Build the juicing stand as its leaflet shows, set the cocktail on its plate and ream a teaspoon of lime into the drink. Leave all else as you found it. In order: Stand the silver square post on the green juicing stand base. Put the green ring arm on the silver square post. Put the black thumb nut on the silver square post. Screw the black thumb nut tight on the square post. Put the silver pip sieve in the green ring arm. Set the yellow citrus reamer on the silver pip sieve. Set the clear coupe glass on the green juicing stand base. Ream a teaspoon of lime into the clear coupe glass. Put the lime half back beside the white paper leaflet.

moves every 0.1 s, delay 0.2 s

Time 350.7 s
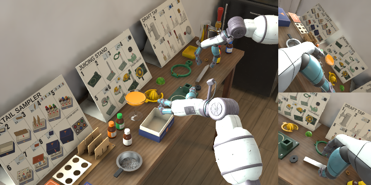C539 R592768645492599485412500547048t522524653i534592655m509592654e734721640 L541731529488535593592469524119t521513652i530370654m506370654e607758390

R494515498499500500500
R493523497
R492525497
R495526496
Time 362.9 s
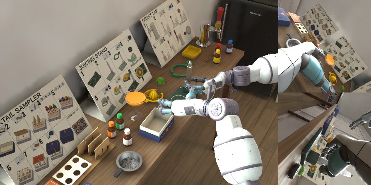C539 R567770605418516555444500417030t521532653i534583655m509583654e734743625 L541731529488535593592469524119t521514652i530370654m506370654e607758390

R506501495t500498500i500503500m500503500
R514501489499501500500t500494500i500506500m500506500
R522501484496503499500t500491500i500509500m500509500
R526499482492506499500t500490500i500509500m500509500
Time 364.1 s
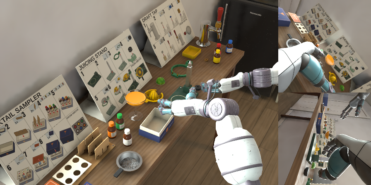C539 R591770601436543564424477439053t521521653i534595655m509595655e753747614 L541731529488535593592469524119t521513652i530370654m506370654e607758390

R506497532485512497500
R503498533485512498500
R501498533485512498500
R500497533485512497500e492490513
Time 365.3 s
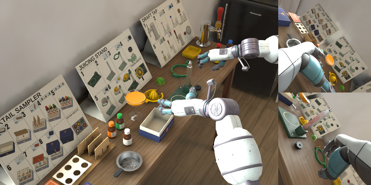C539 R594770641472587540406467506053t521521653i534595655m509595655e748737626 L541731529487535593592469524119t521513652i530370654m506370654e607758390

R489500533485512498500
R488500533485511498500
R486501532485511497500
R485502532485512497500
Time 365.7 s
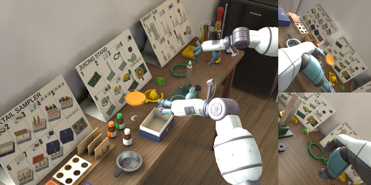C539 R589770656482596521408476531053t521521653i534595655m509595655e736735631 L541731529487535593592469524119t521513652i530370654m506370654e607758390

R483502531485512498500
R483504529485511498500
R482504526486511498500
R483504522488510498500
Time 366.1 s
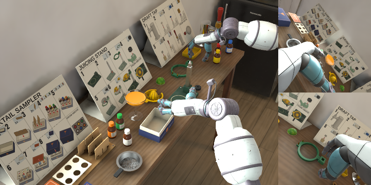C539 R583772667487599504413487548053t521521653i534595655m509595655e726736633 L541731529487535593592469524119t521513652i530370654m506370654e607758390

R485503516491508499500 L500500500
R489502511493506499500
R494501506
hold
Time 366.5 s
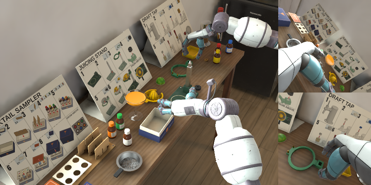C539 R576774674489599488420499560053t521521653i534595655m509595655e713738633 L541731529487535593592469524119t521513652i530370654m506370654e607758390

hold
hold
R499507500
R499515499
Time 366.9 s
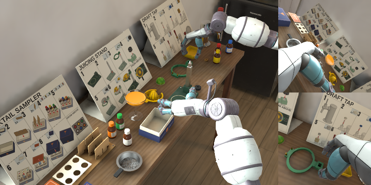C539 R575774675489598486421500562053t521521653i534595655m509595655e710738633 L541731529487535593592469524119t521513652i530370654m506370654e607758390

R499522498
R498523498
R498521498
R499517498
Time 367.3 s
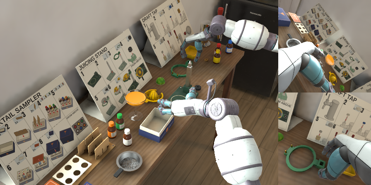C539 R575782675490599486421500562053t521521653i534595655m509595655e709741631 L541731529488535593592469524119t521514652i530370654m506370654e607758390

R500509499
hold
hold
hold
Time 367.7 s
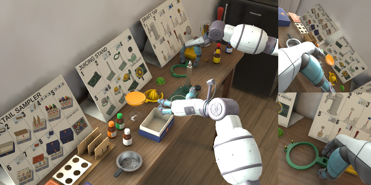C539 R575786674489599486421500562053t521521653i534595655m509595654e709743630 L541731529488535593592469524119t521513652i530370654m506370654e607758390

Rt501503500i500497500m500498500
Rt501506500i500494500m500495500
Rt500509500i500491500m500492500
Rt500511500i500489500m500490500
Rt500510500i500489500m500489500
Rt500510500i499494500m500493500
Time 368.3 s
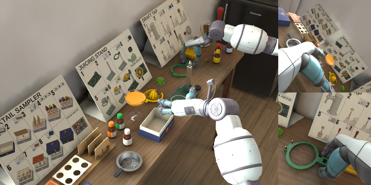C539 R575786674489599486421500562040t521528653i534587655m509589654e709743630 L541731529488535593592469524119t521514652i530370654m506370654e607758390

Rt500502500i499499499m500495500
Rt500502499i499496499m500498499
Rt501511496i499491497m499494497
Rt502521494i499487497m499490496
Rt502524493i499487496m499490496
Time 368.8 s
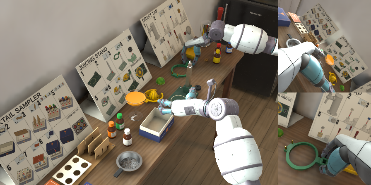C539 R575786674489599486421500562027t521533653i533581655m509581655e709743630 L541731529488535593592469524119t521513652i530370654m506370654e607758390

Rm499490496
Ri498487496
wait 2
R500492500
R500482500
R500467499
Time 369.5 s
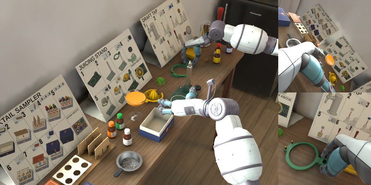C539 R575786674489599486421500562024t521535653i534579654m508580654e709743630 L541731529488535593592469524119t521514652i530370654m506370654e607758390

R500458497499499501500
R500450494
R500449491499499500500e499481513
R498448487499499500500
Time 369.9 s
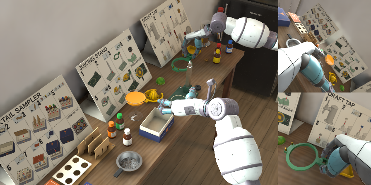C539 R574772674489598486421499561024t521534653i534579654m508579654e709739632 L541731529488535593592469524119t521514652i530370654m506370654e607758390

R497450482
R497452476499498500500
R496455470
R495460465499499501500
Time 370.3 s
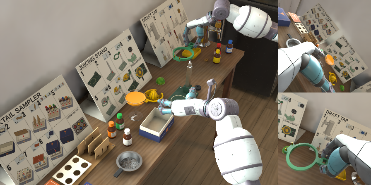C539 R573748666489598486420499560024t521534653i534579654m508579654e708731638 L541731529488535593592469524119t521513652i530370654m506370654e607758390

R494465460498499501500
R494471456
R493476453499498500500
R492483450
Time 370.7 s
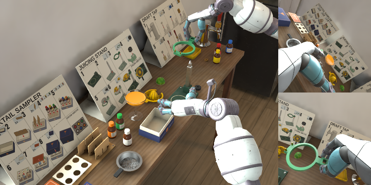C539 R571733650488598485419499559024t521534653i534579654m508579654e703729639 L541731529487535593592469524119t521513652i530370654m506370654e607758390

R492488449499499500500
R492494448498499500500
R492498448
R493504451499498500500
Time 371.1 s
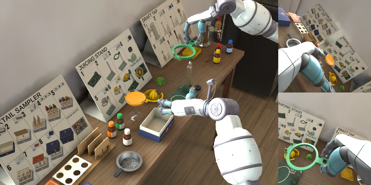C539 R568727631488598484418499558024t521534653i534579654m508579654e697730637 L541731529487535593592469524119t521513652i530370654m506370654e607758390

R493507455
R495511467
R497511480499499500500
R499507491
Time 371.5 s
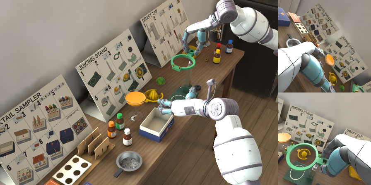C539 R565730610488598483417499556024t521534653i534579654m508579654e688736632 L541731529487535593592469524119t521513652i530370654m506370654e607758390

hold
R500500500499500501500
hold
hold
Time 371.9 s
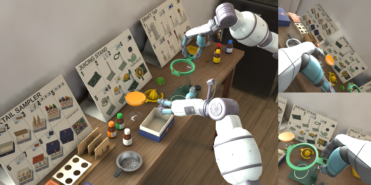C539 R564732607488598483417499556024t521534653i534579654m508579654e688738631 L541731529488535593592469524119t521513652i530370654m506370654e607758390

hold
R499501500499500500500
R499502500498500500500
R499504500498499501500
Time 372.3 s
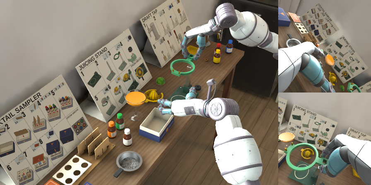C539 R564732607487598482417500556024t521534653i534579654m508579654e688738631 L541731529488535593592469524119t521514652i530370654m506370654e607758390

R499505500
R500506500
R500505500t502523493m500491497
R500505500
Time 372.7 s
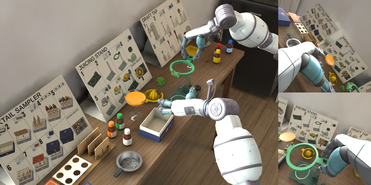C539 R564734607487597480417500555024t521534653i534579654m508579654e689739630 L541731529488535593592469524119t521513652i530370654m506370654e607758390

R500505500
R500504500
R500502500
R500501500
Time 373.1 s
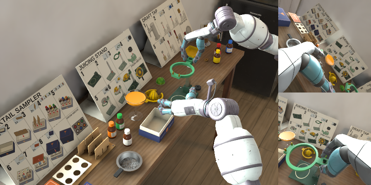C539 R564736607487597480417500555024t521535653i534579654m509579654e690740630 L541731529488535593592469524119t521513652i530370654m506370654e607758390

R501502500
R500503500
R500503500
R500504500
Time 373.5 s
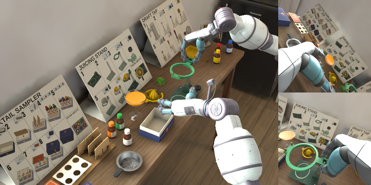C539 R564737607487597480417500555024t521535653i534579654m509580654e691740630 L541731529488535593592469524119t521513652i530370654m506370654e607758390

R501505500
R500506500
R500505500
R500505500
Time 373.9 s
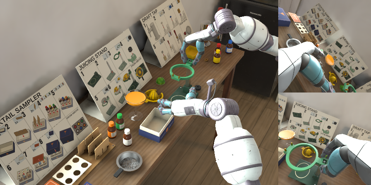C539 R564739607487597480417500555024t521535653i534579654m509580654e691741629 L541731529488535593592469524119t521513652i530370654m506370654e607758390

R500505500
R500504500
R500503500
R500503500
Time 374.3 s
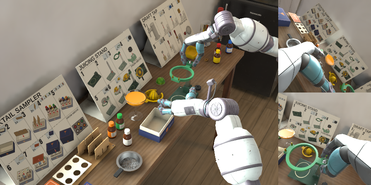C539 R564742607487597480417500555024t521535653i534579654m509580654e692742629 L541731529488535593592469524119t521514652i530370654m506370654e607758390

R500503500
R500504500
R500505500
hold
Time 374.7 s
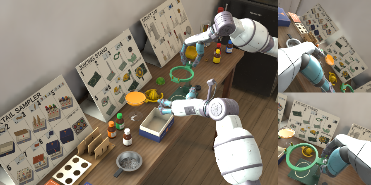C539 R564742607487597480417500555024t521535653i534579654m509580654e693742629 L541731529488535593592469524119t521513652i530370654m506370654e607758390

R500500500
hold
hold
hold
hold
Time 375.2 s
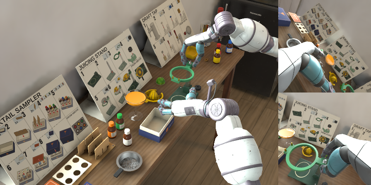C539 R564742607487597480417500555024t521535653i534579654m509580654e693742629 L541731529488535593592469524119t521513652i530370654m506370654e607758390

hold
Rt502515496i499492498m500494498
Rt500504500i500498500m500498500
Rt500499500i500501500m500501500
hold
Rt500500499i500501500m500501500
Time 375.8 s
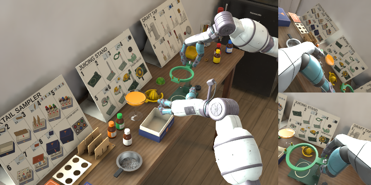C539 R564742607487597480417500555025t521534653i534580655m509580654e693742629 L541731529488535593592469524119t521513652i530370654m506370654e607758390

R500501500t500499500m500501500
Rt500497500i500504500m500504500
Rt500494500i500508499m500507500
hold
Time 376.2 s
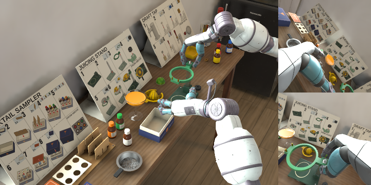C539 R564742607487597480417500555029t521532653i534581655m509582654e693742629 L541731529488535593592469524119t521513652i530370654m506370654e607758390

Rt501498500i500504500m500503500
hold
hold
R500492501t500497500i500502500m500503500
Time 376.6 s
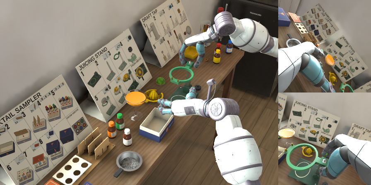C539 R564742607487597480417500555041t521527653i534589655m509588654e693742629 L541731529488535593592469524119t521513652i530370654m506370654e607758390

R503483503501500499500t500494500i500505500m500506500
R511475509502501498500 L500500500
R520477514504501497500
R528495519505500497500
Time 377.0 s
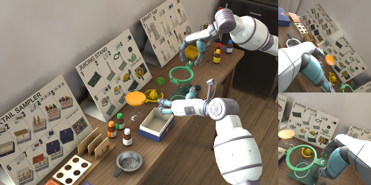C539 R565738608487597481417500555048t521524653i534592655m509592654e692741630 L541731529487535593592469524119t521514652i530370654m506370654e607758390

R532518521505500496500
R528537518505500496500
R520546512505500496500
R511551504505500496500
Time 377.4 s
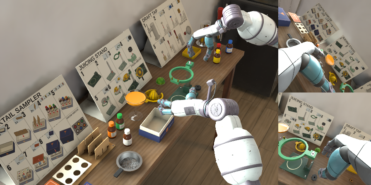C539 R578741617492599489417500556051t521522653i534594655m509594654e705735635 L541731529488535593592469524119t521513652i530370654m506370654e607758390

R504552499505501496500
R499550495505501497500
R496546494505500497500
R495535493504500498500
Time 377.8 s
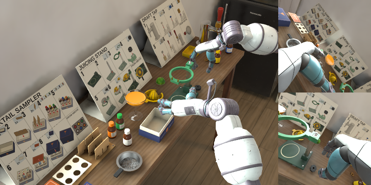C539 R581760618497600495417501557051t521522653i534594655m509594654e712739632 L541731529488535593592469524119t521513652i530370654m506370654e607758390

R496524495503500498500
R498512497
hold
hold
